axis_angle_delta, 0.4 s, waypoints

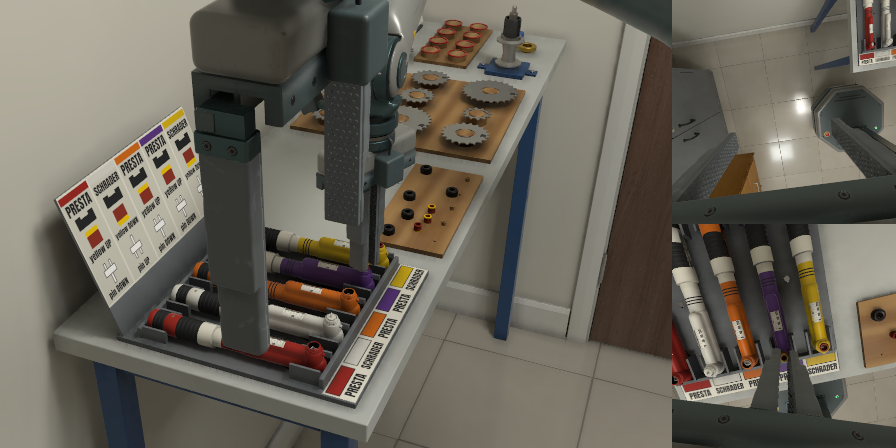R 495 14 917, 0 0 -100, -36 -93 0, 11. L 360 500 1252, 0 0 -100, 0 -100 0, 128. Base. Camera 179 886 1542, 32 -79 -53, -92 -38 1

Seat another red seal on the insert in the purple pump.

right position: 0.0 0.0 -0.1; rotation: 0.00 0.02 -1.00 3.0; gripper: 0.0
left position: 0.0 0.0 0.0; rotation: 0.77 -0.63 0.04 0.1
base: 0.0 0.0 0.0
